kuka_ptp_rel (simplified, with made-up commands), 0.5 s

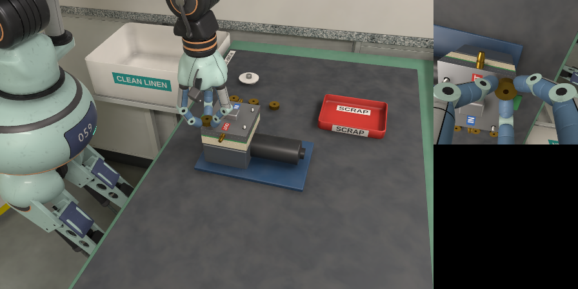R joints 11 16 115 3 40 -170, 409 -81 136, 0 0 -100, -92 39 0, 20, tips 0 -18 146, 15 10 146, -15 9 146. Torso joints 258. Base. Camera 595 -674 603, -21 73 -66, 97 23 -6

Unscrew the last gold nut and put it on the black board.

PTP_REL {A1 -0.11, A2 -0.01, A3 -0.05, A4 -0.27, A5 0.02, A6 36.79}
GRIP(28.8)
SET_thumb({thumb_x 0.0, thumb_y -14.9, thumb_z 4.8})
SET_index({index_x 16.7, index_y 11.2, index_z 7.5})
SET_middle({middle_x -18.5, middle_y 9.9, middle_z 7.7})
